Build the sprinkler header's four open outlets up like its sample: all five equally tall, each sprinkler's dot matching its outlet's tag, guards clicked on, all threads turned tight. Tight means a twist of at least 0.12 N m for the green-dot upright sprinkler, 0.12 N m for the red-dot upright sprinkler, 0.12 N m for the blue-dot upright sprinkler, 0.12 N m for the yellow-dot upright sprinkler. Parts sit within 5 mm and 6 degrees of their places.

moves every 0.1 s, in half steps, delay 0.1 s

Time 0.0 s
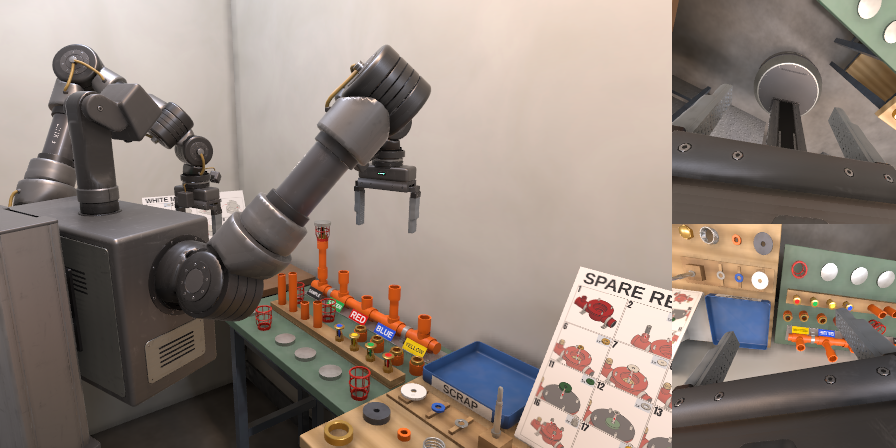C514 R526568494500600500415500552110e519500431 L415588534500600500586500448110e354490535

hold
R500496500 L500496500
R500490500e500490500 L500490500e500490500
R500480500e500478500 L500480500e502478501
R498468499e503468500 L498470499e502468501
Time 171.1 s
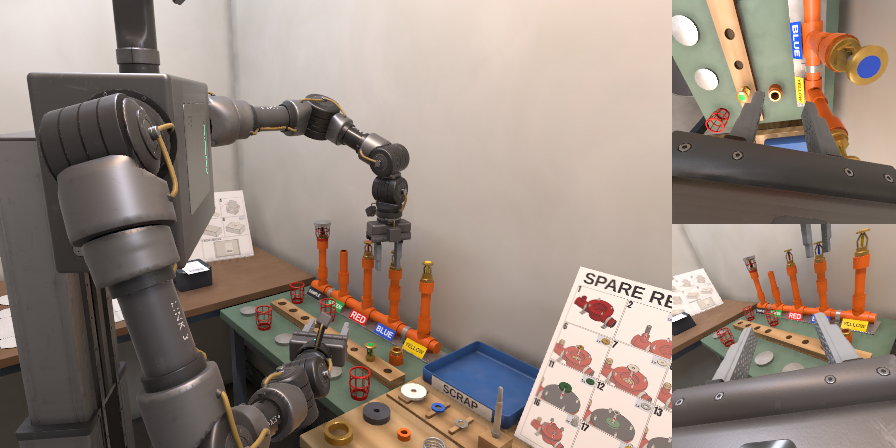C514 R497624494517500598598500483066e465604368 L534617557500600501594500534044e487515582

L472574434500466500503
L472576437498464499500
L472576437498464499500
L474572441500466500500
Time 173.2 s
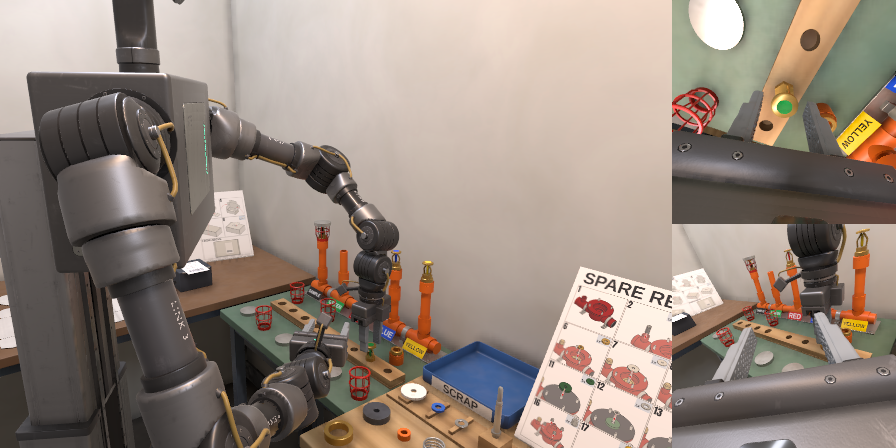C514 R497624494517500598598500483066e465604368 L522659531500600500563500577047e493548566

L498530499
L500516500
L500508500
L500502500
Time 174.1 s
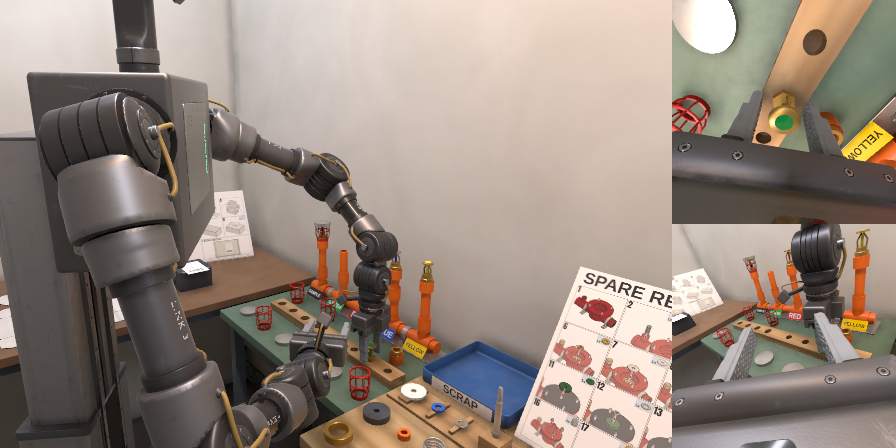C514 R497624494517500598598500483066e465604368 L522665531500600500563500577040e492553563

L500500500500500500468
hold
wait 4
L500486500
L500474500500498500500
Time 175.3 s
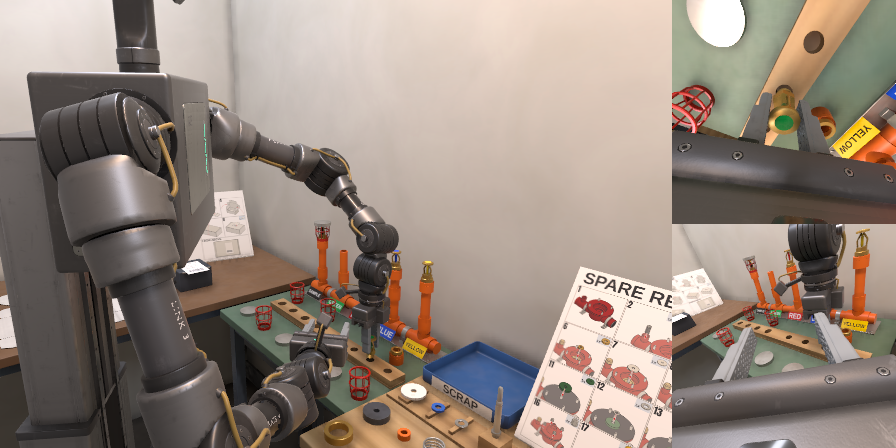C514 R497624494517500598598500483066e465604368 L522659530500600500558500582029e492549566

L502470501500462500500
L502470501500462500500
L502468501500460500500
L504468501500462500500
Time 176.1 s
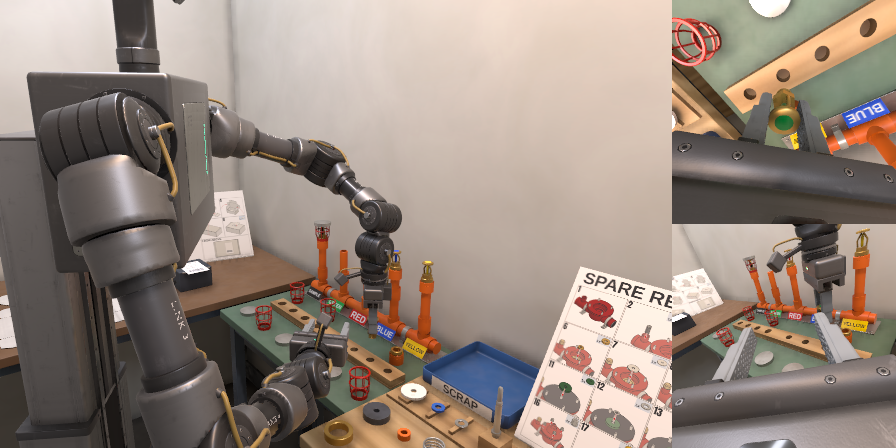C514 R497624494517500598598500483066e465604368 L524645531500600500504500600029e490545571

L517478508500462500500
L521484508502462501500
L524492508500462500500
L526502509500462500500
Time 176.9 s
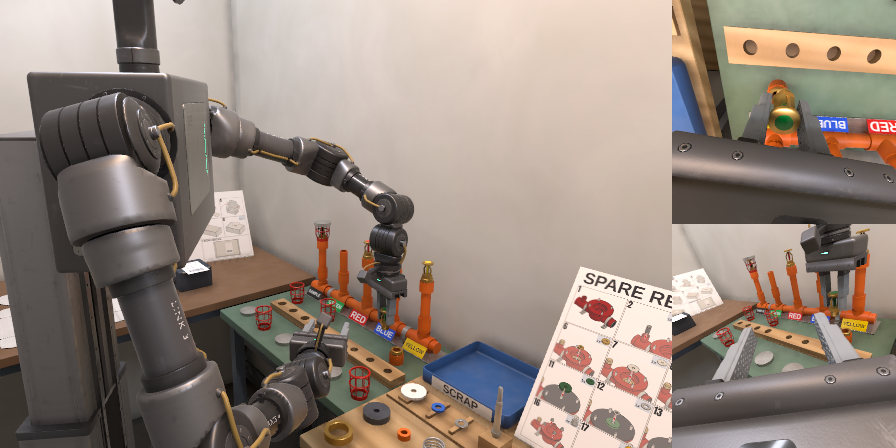C514 R497624494517500598598500483066e465604368 L533642535500600500449500586029e492545569

L520522507501462498500
L520522507501462498500
L518522509500462500500
L517522508500462500500
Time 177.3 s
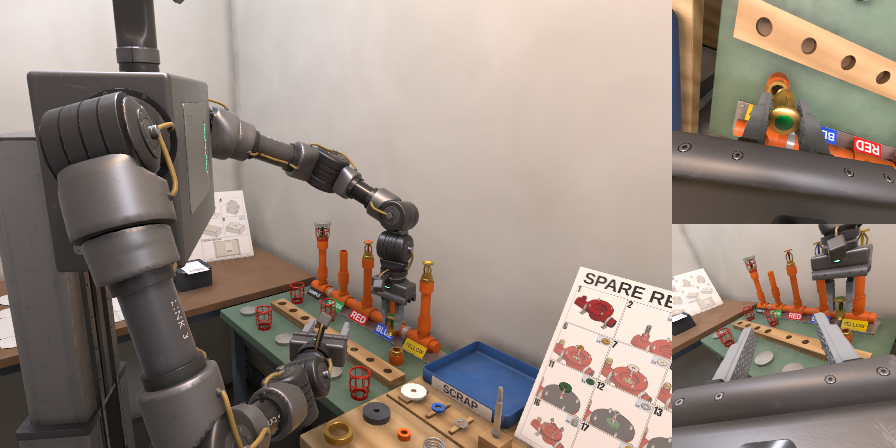C514 R497624494517500598598500483066e465604368 L537647536500600500426500567029e493548565

L514520505500468500500
L511516506501474498500
L506508502501486498500
hold
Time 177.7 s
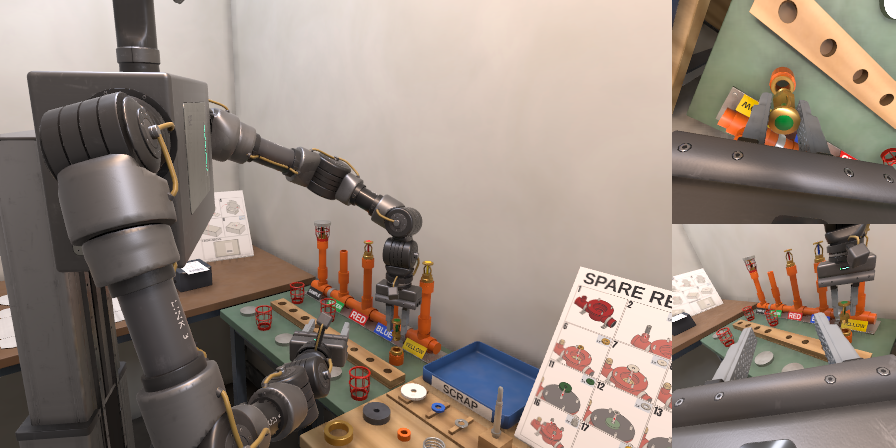C514 R497624494517500598598500483066e465604368 L540652538500600500412500547029e493552562

hold
hold
L500500500500484500500
L500500500500464500500
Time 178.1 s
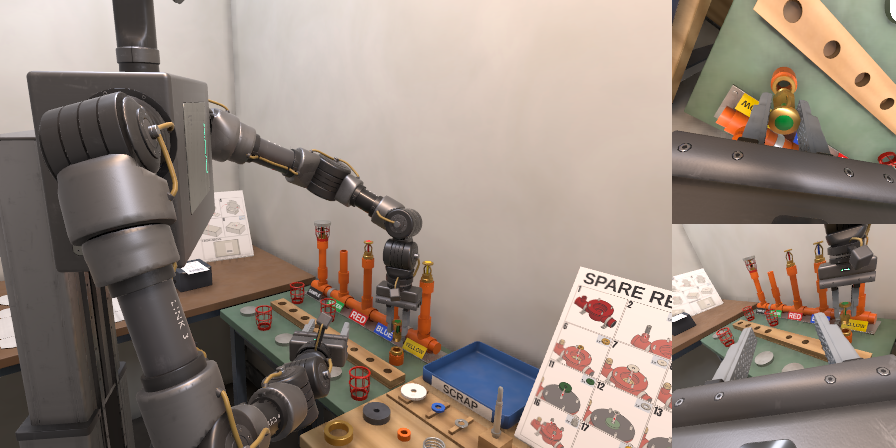C514 R497624494517500598598500483066e465604368 L540652538500600501410500544029e493552561

L498500499500444500500
L500498500498428499500
L499500502498410499500
L500500500500398500500
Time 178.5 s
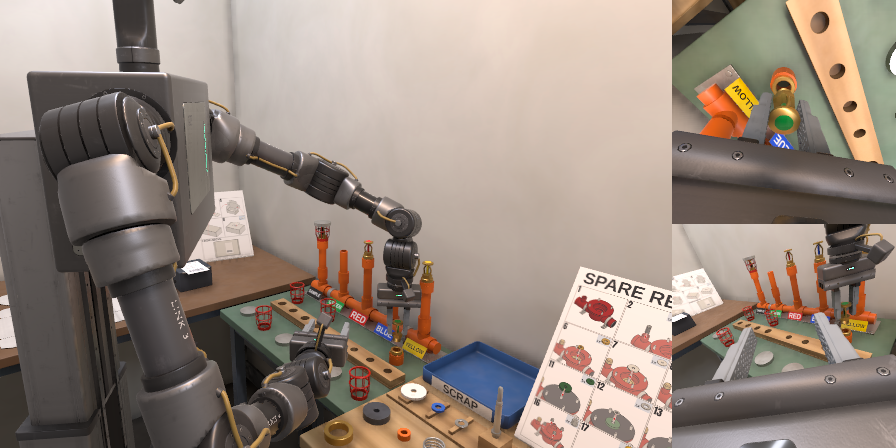C514 R497624494517500598598500483066e465604368 L540652538500600500400500499029e492555562

L498500499500392500500
L501498498500392500500
L500500500500390500500
L498500499500392500500e495514496
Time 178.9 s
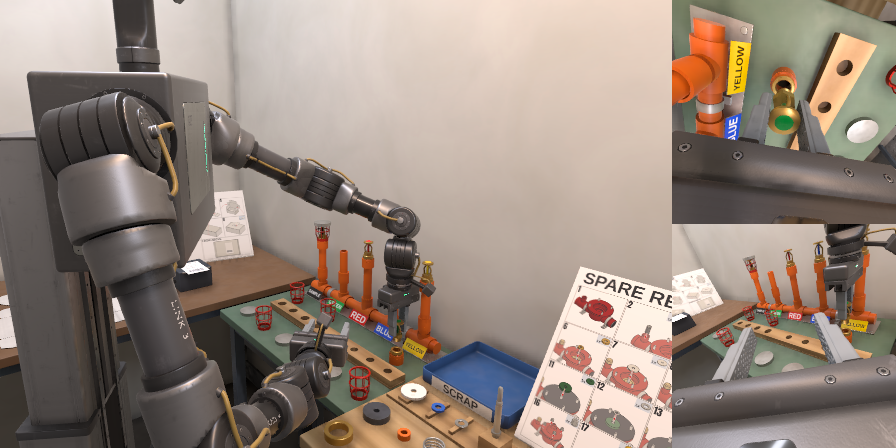C514 R497624494517500598598500483066e465604368 L540652538500600500431500427029e490560561

L500500500500404500500
L500498500500418500500
L497500500500436500500
L500500500500454500500
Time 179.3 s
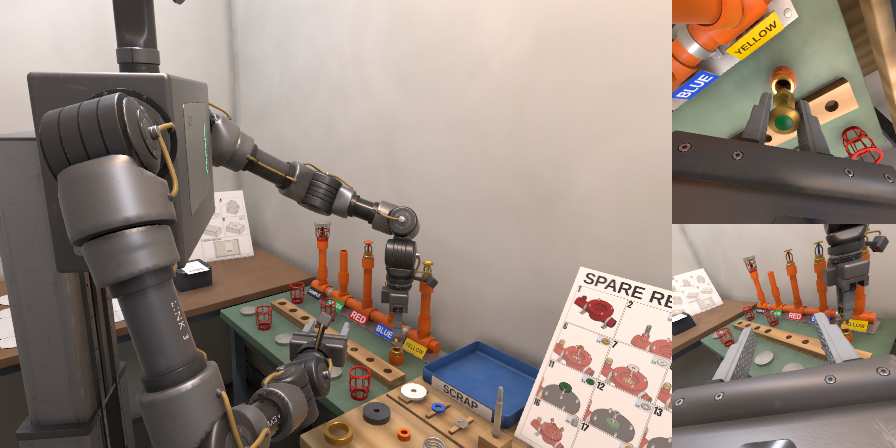C514 R497624494517500598598500483066e465604368 L540652538500600500493500400029e488563560

L502506501500466500500
L500514503500472500500
L500518500498470499500
L500520500498468499500
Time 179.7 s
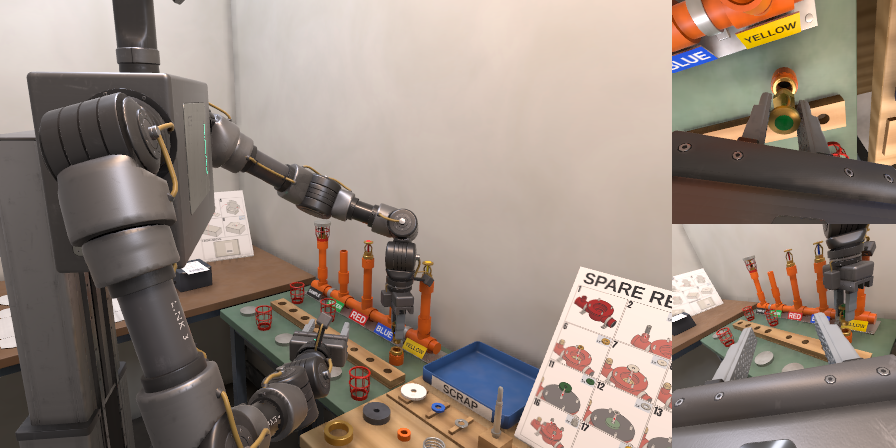C514 R497624494517500598598500483066e465604368 L540654538500600500519500402029e488565559

L500520500500468500500
L500520500500470500500
L501518498501480498500
L500516500501496498500
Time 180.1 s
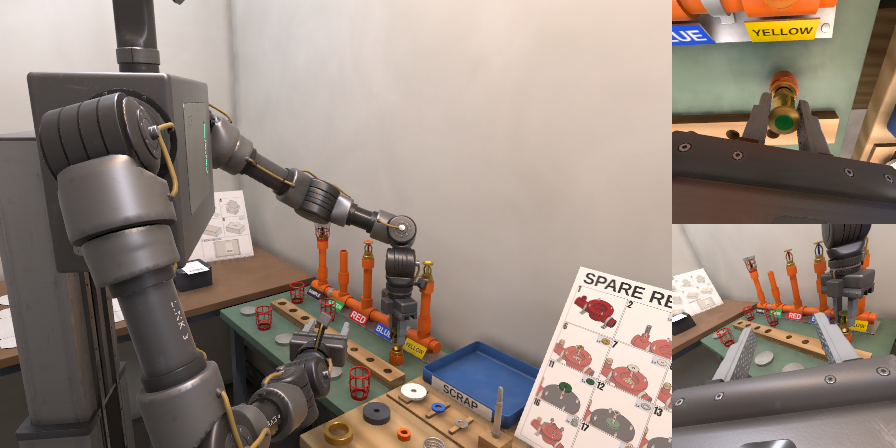C514 R497624494517500598598500483066e465604368 L540659538500600499541500409029e487568557

L500514500500514500500
L500514500500530500500
L500514500500550500500
L500514500499566502500
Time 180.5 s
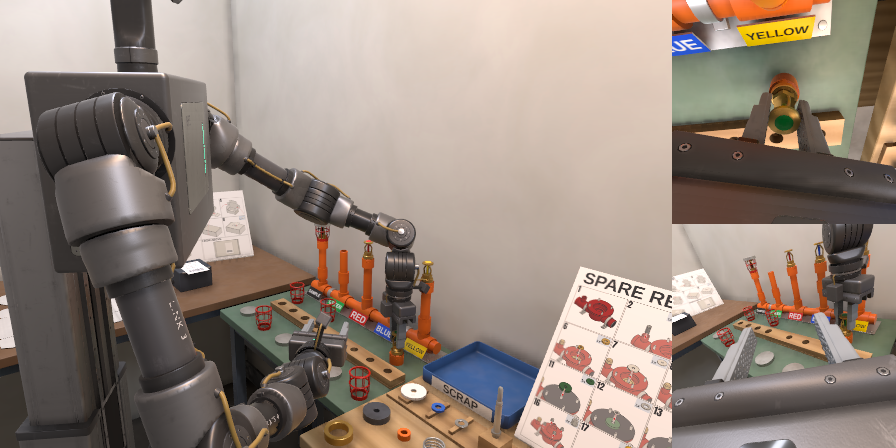C514 R496624494517500598598500483066e465604368 L540660538501600500527500404029e487568556

L500514500500580500500
L500514500500594500500
L500514500499598502500
L499514502502598501500e512482497
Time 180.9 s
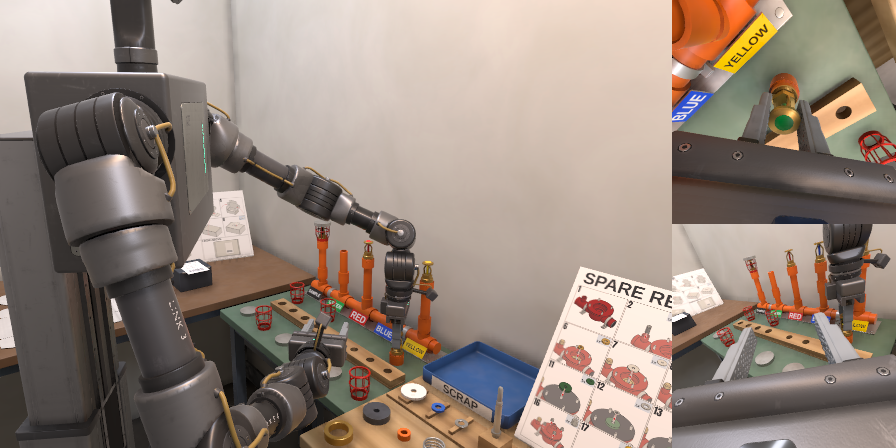C514 R496624494517500598598500483066e465604368 L540660538501600500466500406029e489565557

L499514502502600501500e512482497
L499514502502600501500e514486495
L500514500502600501500
L499514502502600501500
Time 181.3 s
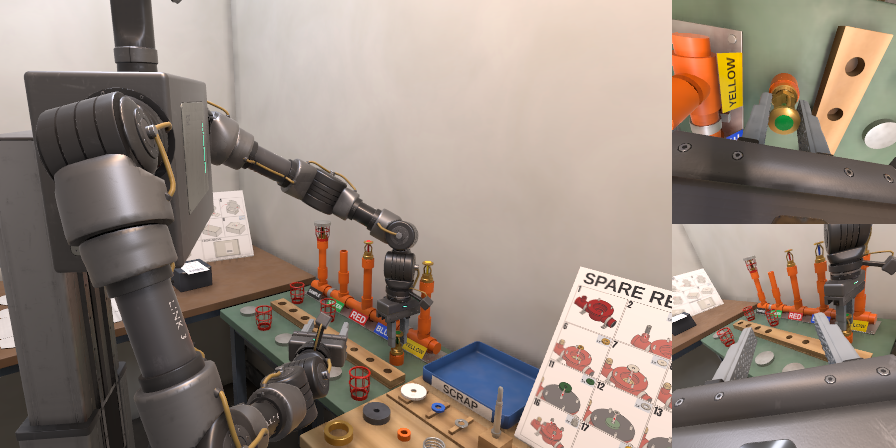C514 R496624494517500598598500483066e464604368 L540660538500600499412500452029e491561557

L500514500500600500500
L499514502502598501500
L499512502502590501500
L499510502500576500500
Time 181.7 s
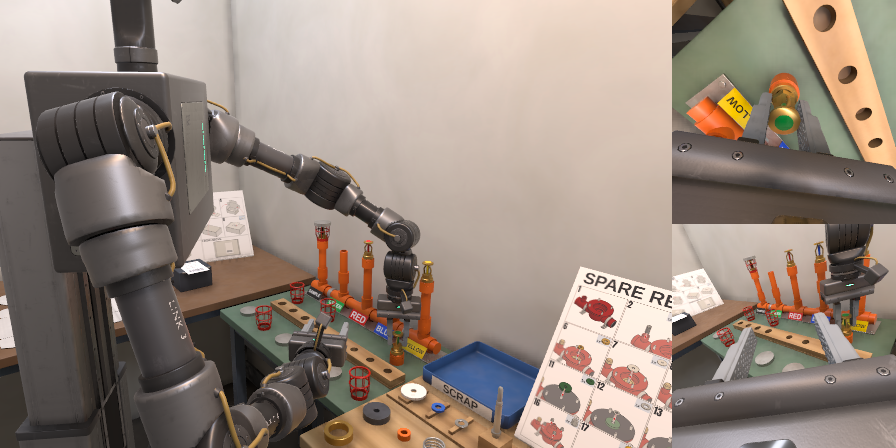C514 R497624494517500598598500483066e464604368 L541660538500600500402500522029e494557557

L499506502500558500500
L499500502500542500500
L497490500500522500500
L497478498500504500500
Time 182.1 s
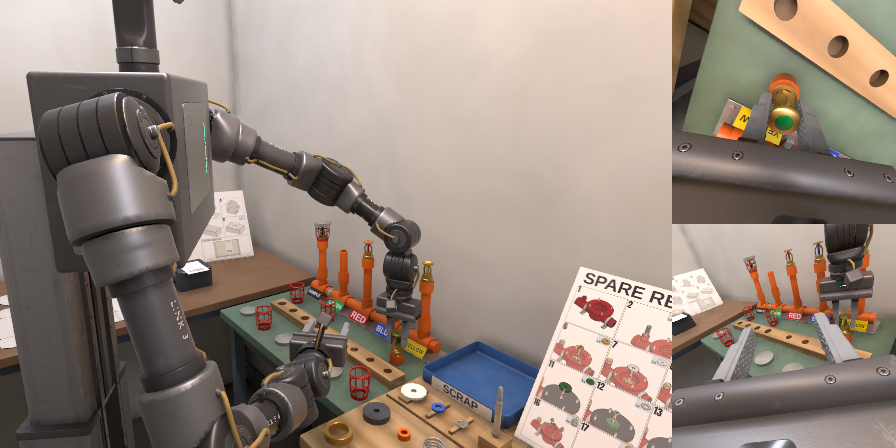C514 R497624494517500598598500483066e464604368 L540660538500600499418500557029e495555557

L486460489500488500500
L470448483500478500500e493470540
L458438473500470500500
L450434467500464500500
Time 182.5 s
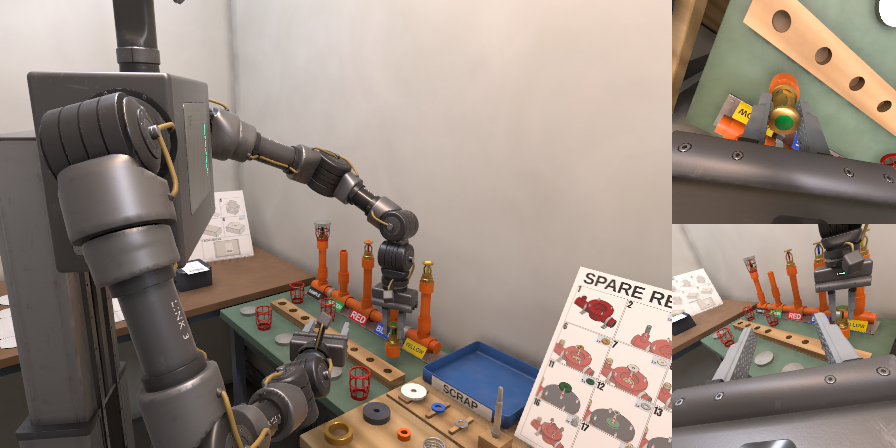C514 R497624494517500598598500483066e465604368 L536651536501600500412501548029e493550563

L446434465500464500500
L446434465499464502500
L445436464499464502500e501460518
L443438462500464503500e514440508
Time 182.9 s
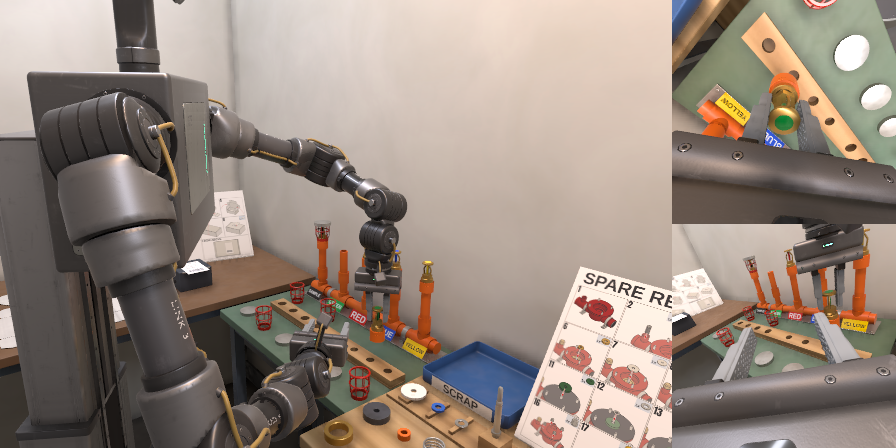C514 R497624494517500598598500483066e465604368 L525637528501600500402501522029e490545572

L442438461500464503500e521430498
L442440461499464502500e521428496
L440440463499462502500e522428487
L442442464500464503500e521436486
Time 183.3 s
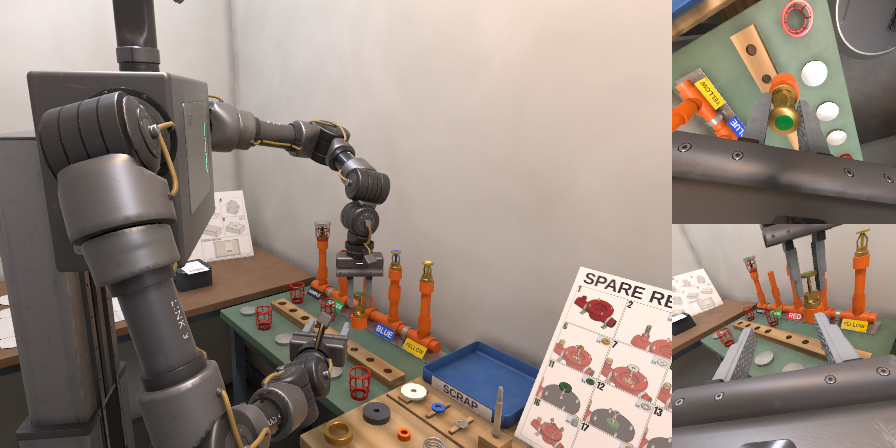C514 R497624494517500598598500483066e465604368 L512624520501600500400501495029e493531572

L450450467499470502500e517452480
L456462472499476502500e517454478
L469480482500482503500e514468481
L481494488500488503500e508488489
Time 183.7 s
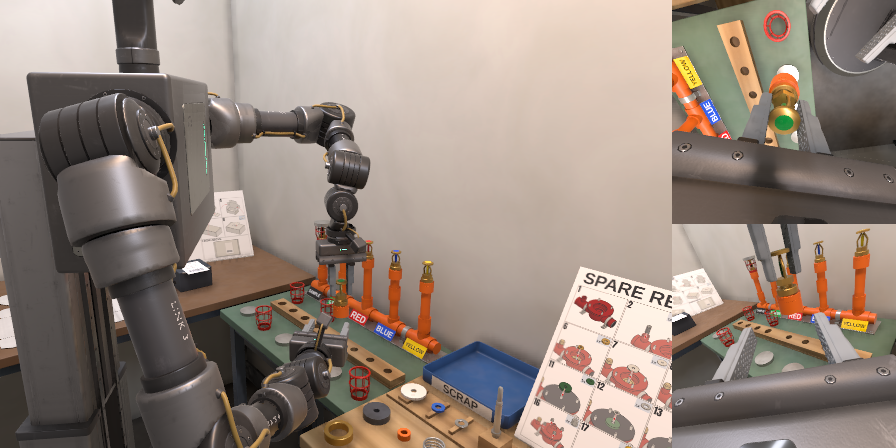C514 R497624494517500598598500483066e465604368 L502614514501600500403501474029e497520569

L492500494
hold
hold
hold
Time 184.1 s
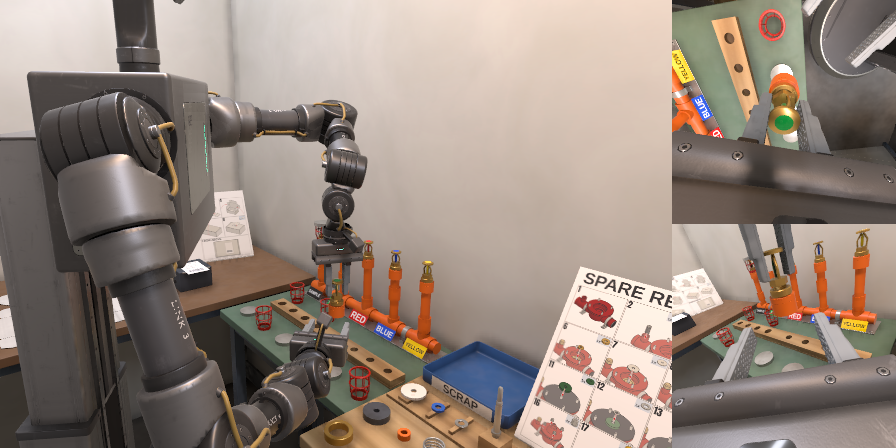C514 R497624494517500598598500483066e465604368 L500614513499600500404499471029e498518567

R500500510 L500498500500486500500
R503500522 L500500500500470500500
R507500538 L500500500500454500500
R508498549 L500500500500438500500
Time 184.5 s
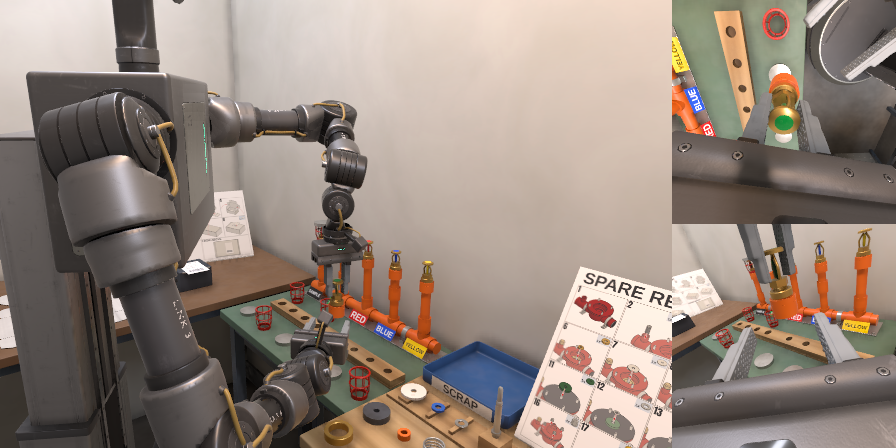C514 R497624497517500598598500483066e465604370 L500614513500600500410500456029e498518567

R510500560 L500500500500422500500
R510500567 L500500500500414500500e500500500
R509498564 L500498500500418500500
R508500553500500500500 L500498500500430500500
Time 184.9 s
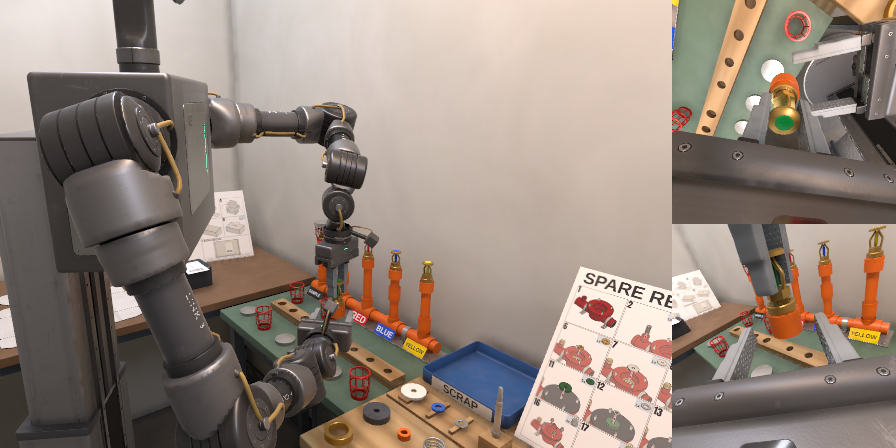C514 R500624511517500598598500483066e468605382 L501614513500600500449500414029e498519568

R506500539 L498500499500446500500
R505500526 L498498499500462500500
R503500512 L500498500500480500500
R500500503
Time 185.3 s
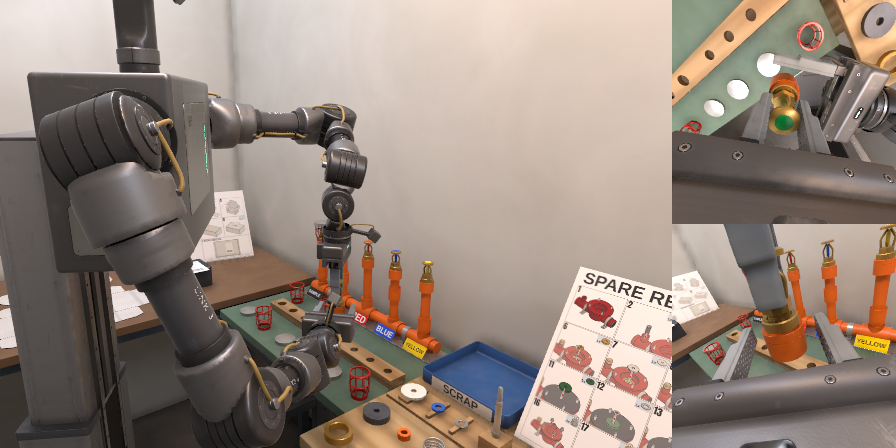C514 R501624518517500598598500483066e469605392 L500614513500600500483500401029e498520568

hold
R500498500500500500466
hold
hold
hold
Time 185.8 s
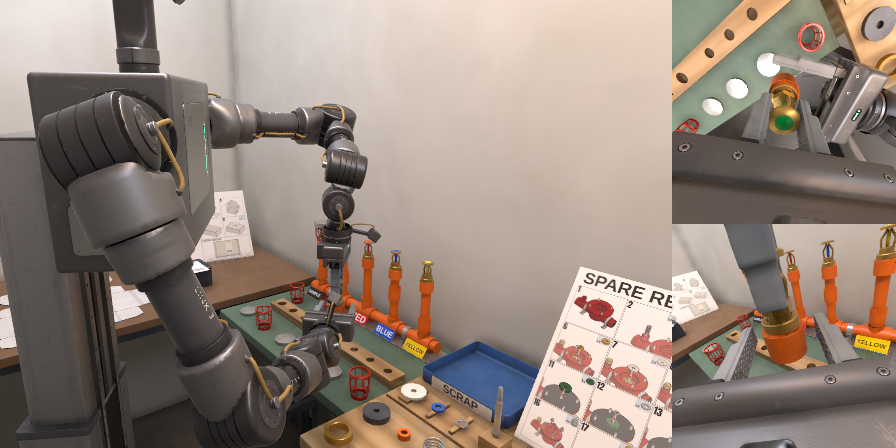C514 R501624519517500598598500483058e469605392 L500614513500600500484500401029e498520568

R498500499
hold
hold
R497500500501500498494
L500500500501502498500
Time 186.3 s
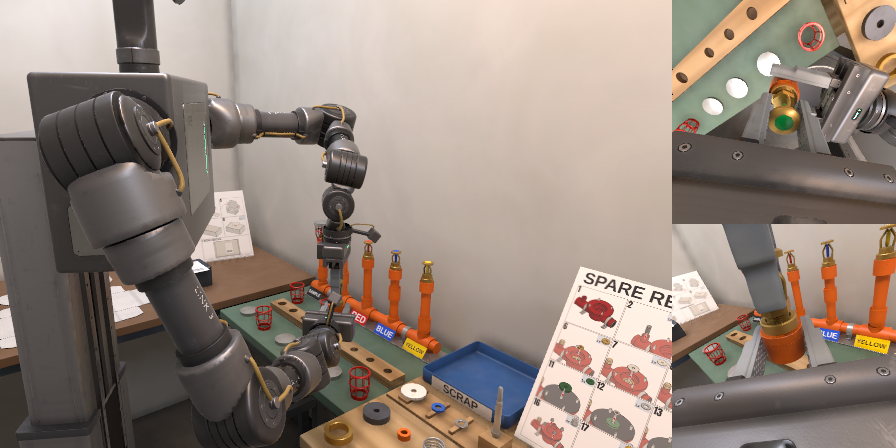C514 R501624518517500598598500483038e469605392 L500614513499600500484500401029e498520568

L501498498500516500500
R498500499 L501498498498534499500
L501498498498554499500e500490500
L500498500500572500500
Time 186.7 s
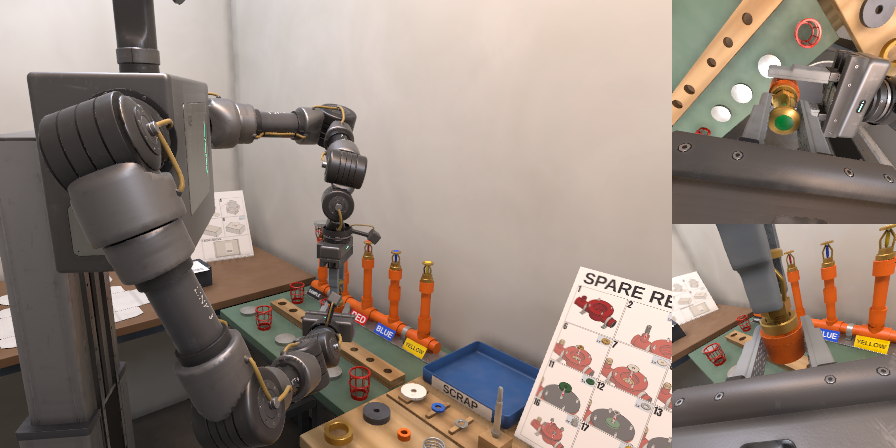C514 R501624518518500598598500482037e469605392 L500614513500600500467500406029e498520568

R499500502500500500500 L500498500500590500500
L500500500500604500500
R498500499 L501498498501610498500
L501498498501610498500e505488494
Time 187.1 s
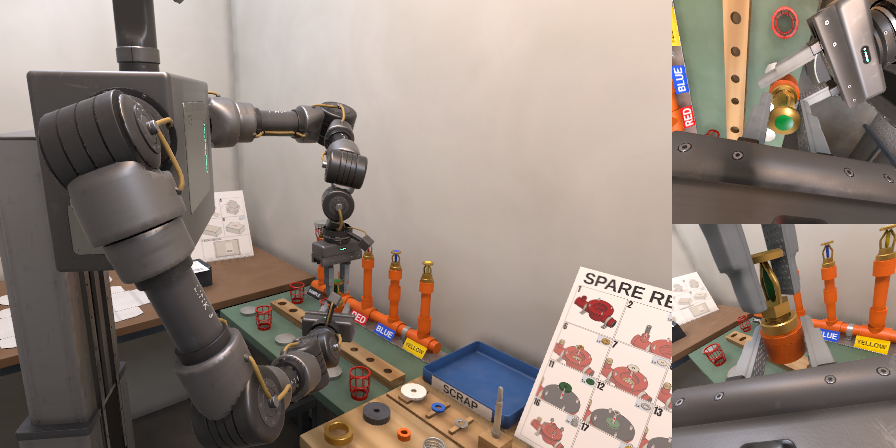C514 R501624519518499598598500482037e469605393 L500614513499600500414499449029e498519568

L501498498501610498500
L502498501501610498500
L502498501501610498500
L502500501500610497500e504488495
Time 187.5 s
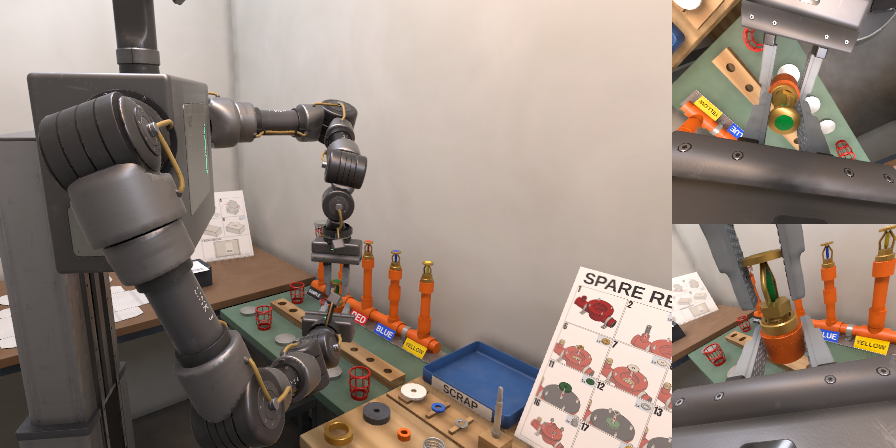C514 R501624518518499598598500482037e469605392 L500614513499600500404499529029e498518567

L502500501500608497500
L501498498500610497500
L501498498501610498500
L501498498501610498500
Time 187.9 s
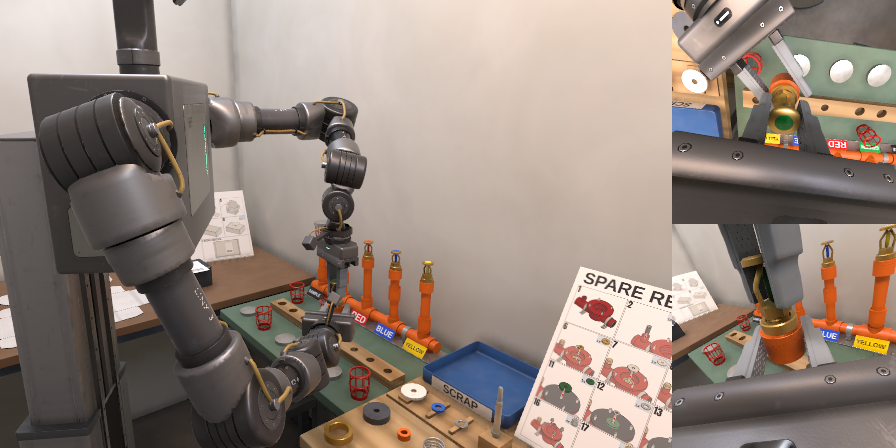C514 R501624518518500598598500482037e469605392 L500614513499600500456500590029e499516566

L502498501500610497500e501492498
L502498501498610499500
L500500500500610500500
L500500500501608498500e502494497
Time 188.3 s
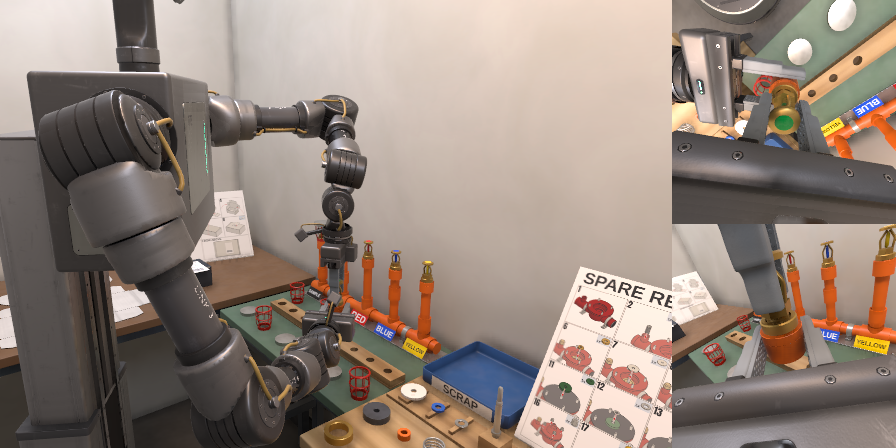C514 R501624519518500598598500482037e469605392 L500614513499600499536501593029e499515566

L500498500501610498500
L502498501501610498500e503490492
Re494502501 L502500501501610498500
L502498501501608498500
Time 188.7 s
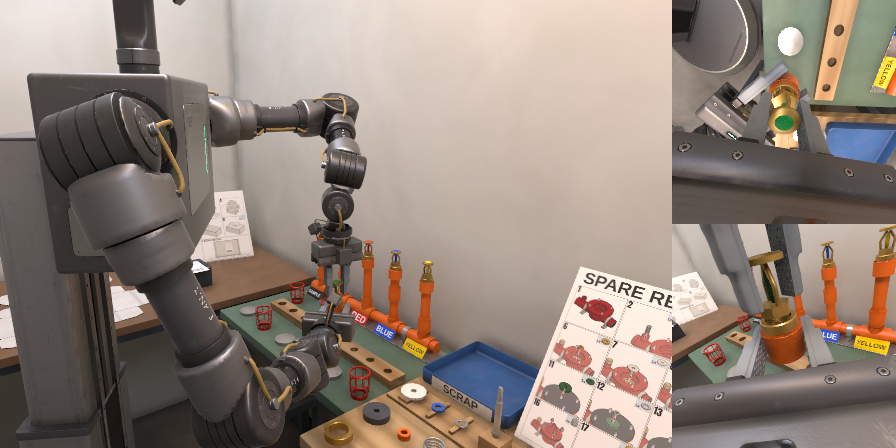C514 R501624519518499598598500482037e469605392 L500614513499600499593501537029e499514565

L502498501501610498500
L502500501500610497500
L503500500500608497500e503490492
L503498500500608497500
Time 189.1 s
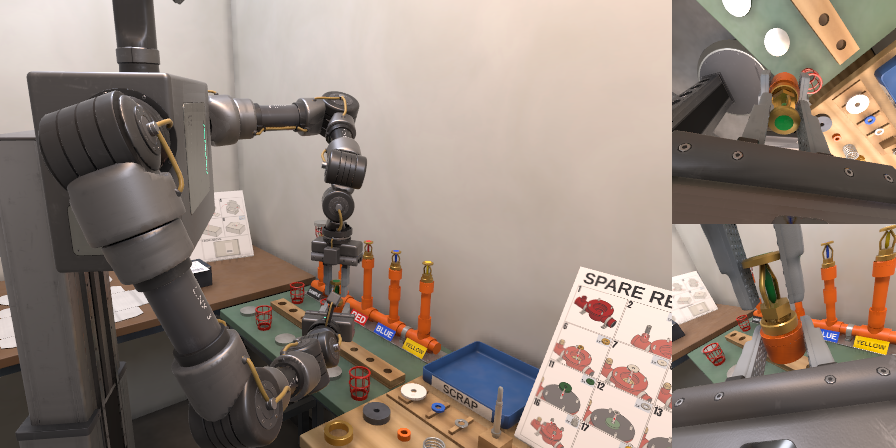C514 R501624519518500598598500482037e468605393 L500614513499600499590501457029e499513565

L503498500500598497500
L503498500500584497500
L503498500500564497500
L503500500500544497510
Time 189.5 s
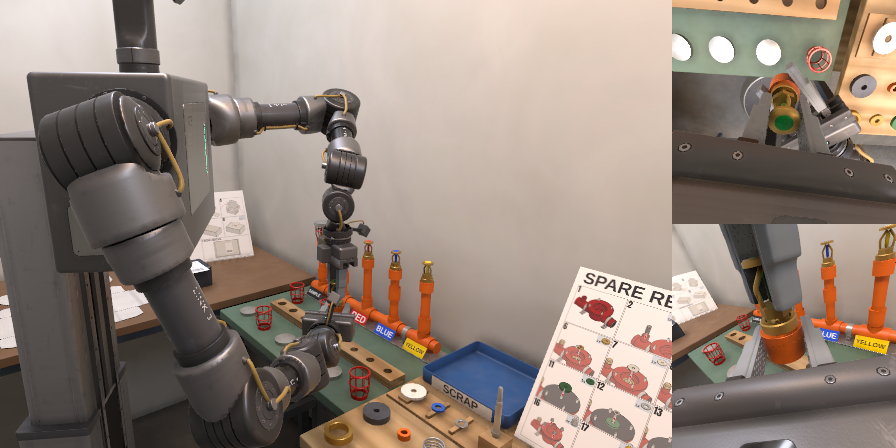C514 R501624518518500598598500482037e468605392 L500614513499600500543500410029e500512564

L501500498500524497500
hold
hold
hold
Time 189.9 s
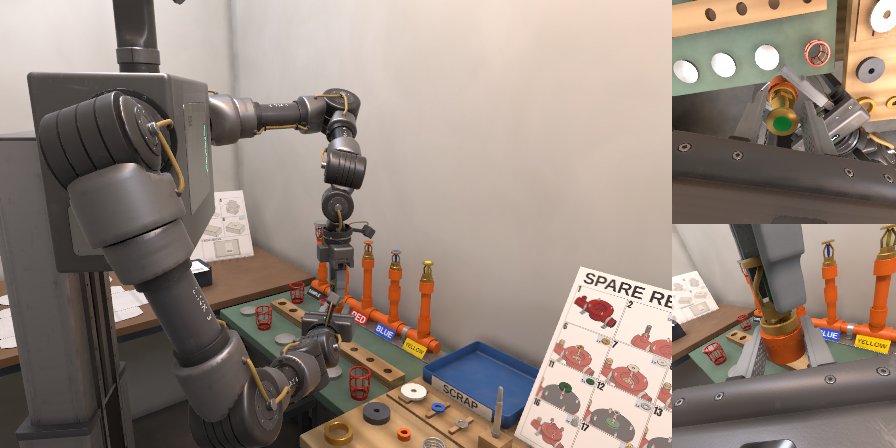C514 R501624518517500598598500483037e468605392 L501614513500600500529500404039e500511564

hold
hold
hold
R503498500
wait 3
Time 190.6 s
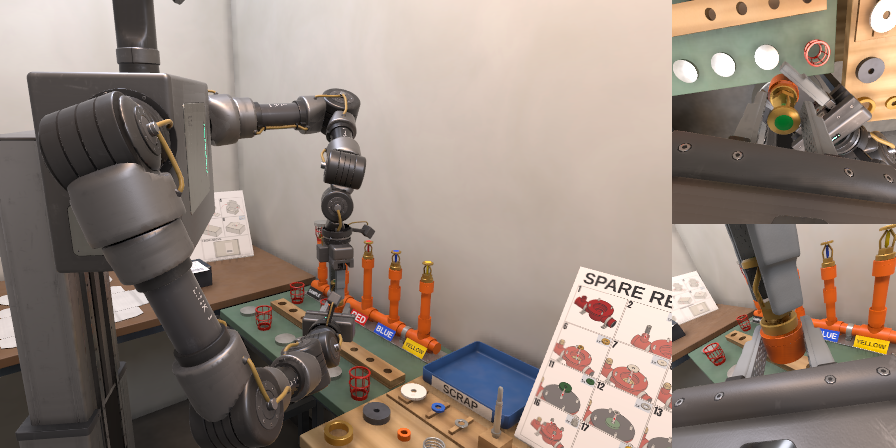C514 R501624518517500598598500483037e469605392 L500614513500600500529500404039e500512564

L499500502500484500500
L499500502500466500500
L498500499500444500500e501498498
L498500499500426500500
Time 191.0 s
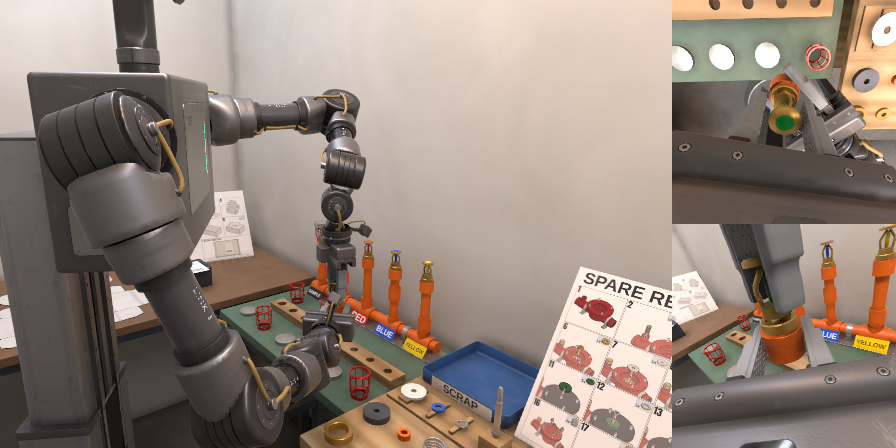C514 R501624518518500598598500482037e469605392 L500614513500600500545500411039e500512564

L500500500500410500500
L500500500499398502500
L500498500500392500500e499504502
L500498500500392500500
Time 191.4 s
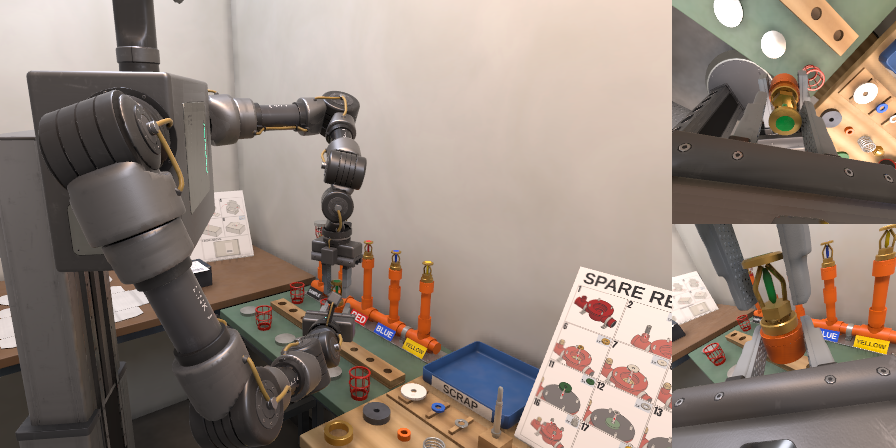C514 R501624518518500598598500482037e469605393 L500615513500600500592500461039e500513565

L500500500500390500500e499502502
L500500500500390500500
L500500500500392500500
L500500500500390500500
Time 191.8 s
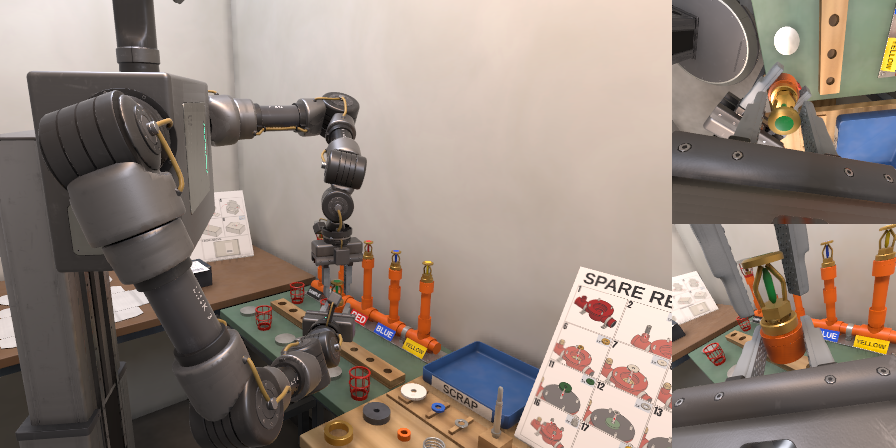C514 R501624518518500598598500482037e469605392 L500614513500600500591500540039e499514565

Re501500498 L500500500500390500500e499504502
L498500499500390500500
L498498499500390500500
L500500500500390500500e500504500
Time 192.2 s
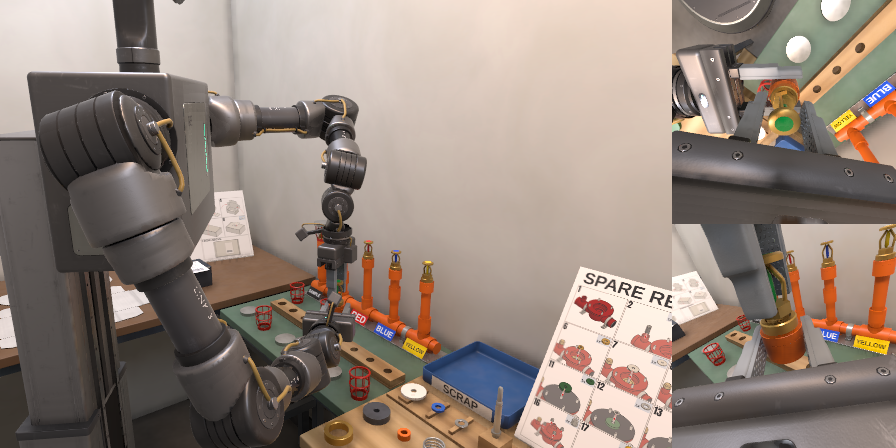C514 R501624519518500598598500482037e469605392 L500614513500600500533500595039e499515566

L500500500500390500500
L500500500500390500500
L498500499500390500500
L498500499500390500500e501502498
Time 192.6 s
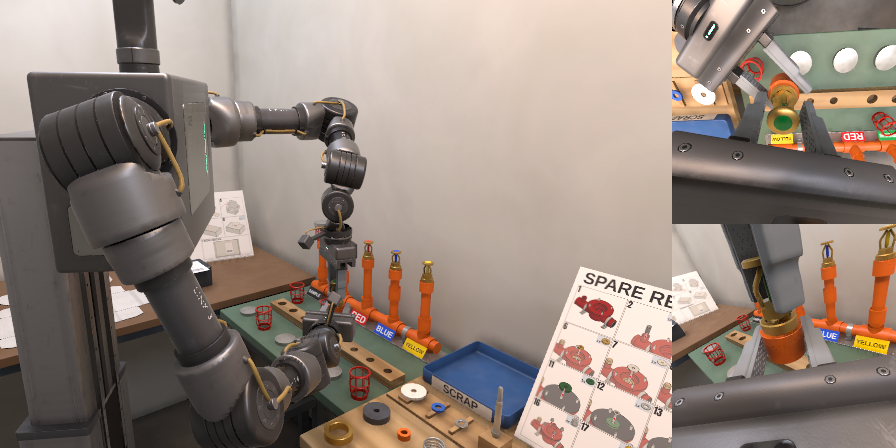C514 R501624518518500598598500482037e469605392 L500614513500600500452500588039e499517567

L500498500500392500500
L500498500500392500500
L500500500500390500500
L500500500500392500500e500504500
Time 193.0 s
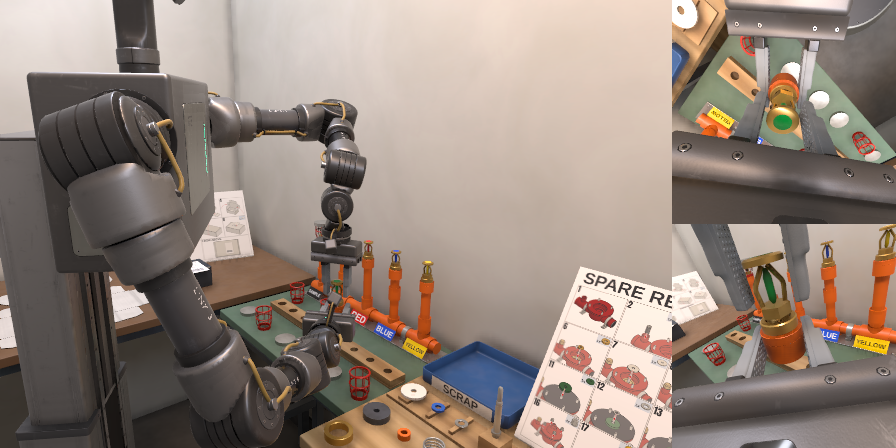C514 R501624518518500598598500482037e469605392 L500614513500600500403500525039e498518567

L500500500500392500500
L498500499500390500500
L498500499500390500500e500502503
L500500500500392500500
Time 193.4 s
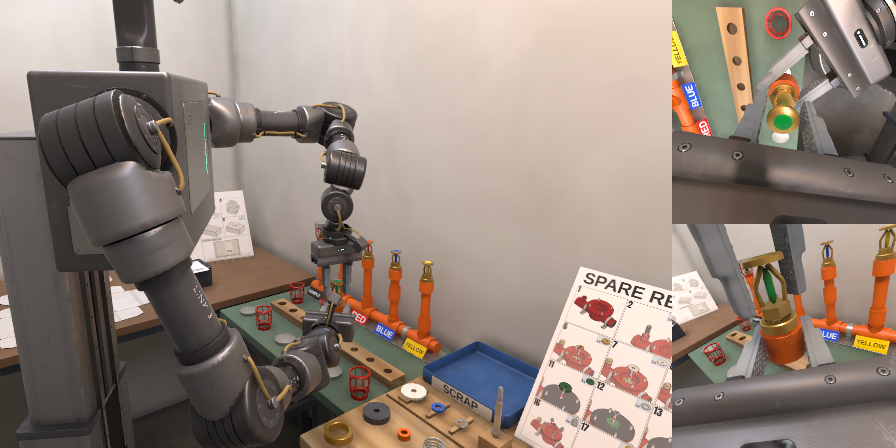C514 R501624518518500598598500482037e469605392 L500614513500600500415500447039e498519567

L500500500499404502500
L500500500499416502500
L500500500500436500500
L500500500500456500500
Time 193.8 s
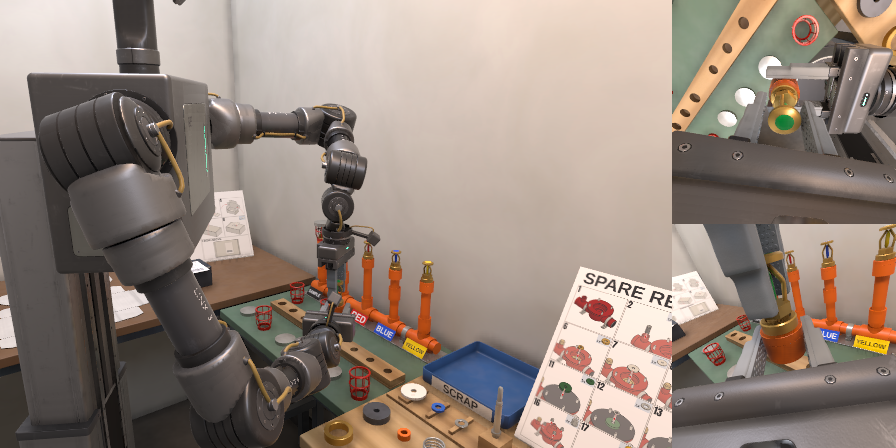C514 R501624518518500598598500482037e469605392 L500615513500600500468500405039e498520568

L498500499500476500500
hold
hold
L500498500500500500462
hold
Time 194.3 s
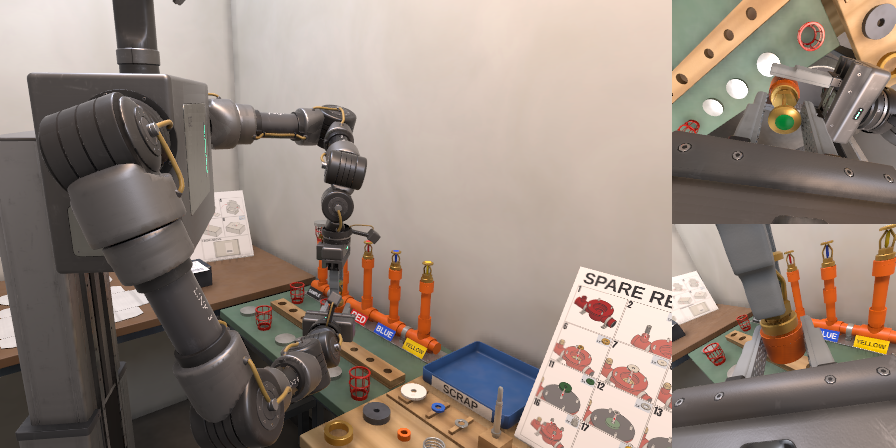C514 R501624518518500598598500482037e469605392 L500615513500600500483500402039e498521568

hold
hold
hold
hold
L500500500500504500500
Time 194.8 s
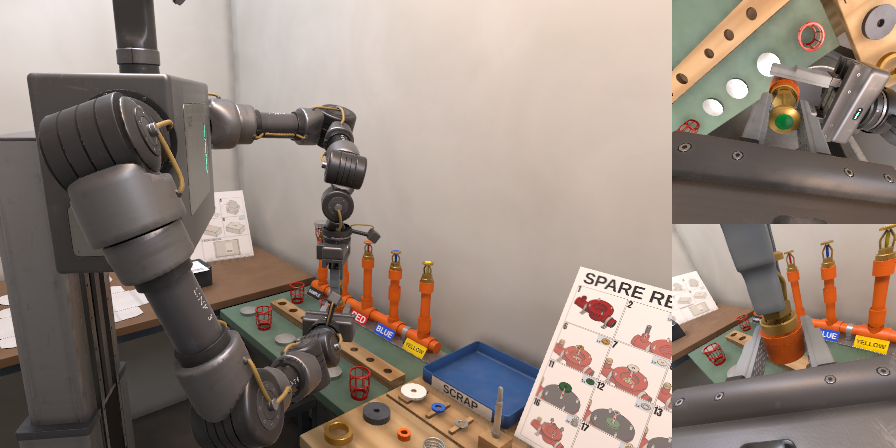C514 R501624518518500598598500482037e469605392 L500614513500600500483500401029e498521568

L500500500500518500500
L500500500500534500500e501494498
L500500500500554500500
L500500500501572498500
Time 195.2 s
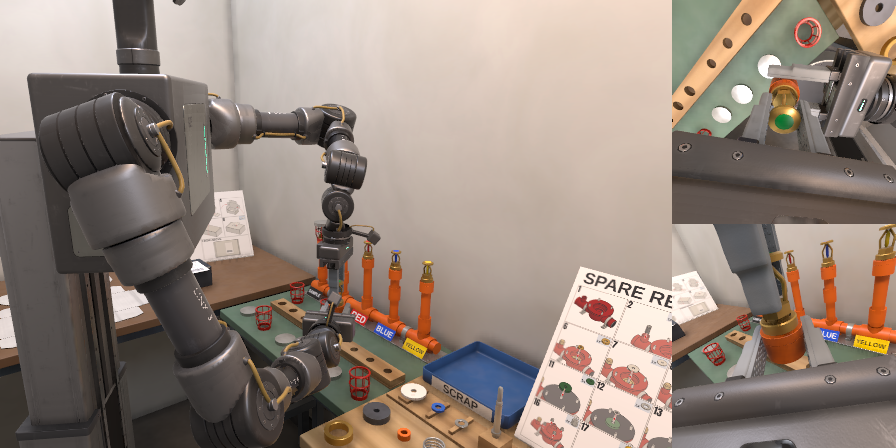C514 R501624519518500598598500482037e469605392 L500614513500600500465500406029e498520568

L498500499501590498500e502494497
L500500500500604500500
L500502500500608500500
L500502500500608500500e502494497
